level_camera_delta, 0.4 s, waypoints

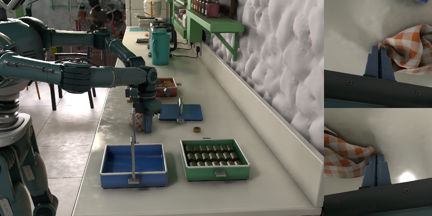R -54 520 1205, 1 100 0, 68 0 -74, 2. L -101 520 1367, 1 100 -1, 0 -1 -100, 3. Base. Camera 534, 0 34 94, 100 0 0

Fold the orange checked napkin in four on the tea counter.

R499482500500500500498 L499483501500500501497 B500500500
